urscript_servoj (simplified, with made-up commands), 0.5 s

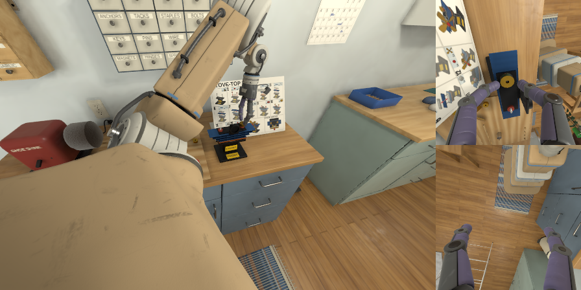R joints 134 26 -94 120 -83 41 94, 295 -181 255, 0 0 -100, 0 100 0, 126, tips 0 -74 146, 0 74 147. L joints 131 18 131 70 58 61 -100, 379 517 181, -14 -11 -98, -23 -96 14, 31, tips 0 25 147, 0 -23 147. Torso joints 539. Base. Head 65 42. Camera 54 77 520, 31 67 -67, 91 -42 0
right: servoj([2.3362, 0.4625, -1.6421, 2.0915, -1.4567, 0.7143, 1.6481])
right: rq_move(0)
right: set_thumb([0.000, -0.074, 0.146])
right: set_index([0.000, 0.074, 0.147])
left: servoj([2.2831, 0.3222, 2.2881, 1.2294, 1.0089, 1.0591, -1.7488])
left: rq_move(192)
left: set_thumb([0.000, 0.025, 0.147])
left: set_index([0.000, -0.023, 0.147])
set_torso([0.539])
set_base([0.000, 0.000, 0.0000])
set_head([1.1344, 0.7348])

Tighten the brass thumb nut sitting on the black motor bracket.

right: servoj([2.3372, 0.4624, -1.6421, 2.0904, -1.4574, 0.7152, 1.6470])
left: servoj([2.3785, 0.3404, 2.4450, 1.3305, 0.6164, 1.1189, -0.9159])
left: rq_move(190)
left: set_thumb([0.000, 0.025, 0.146])
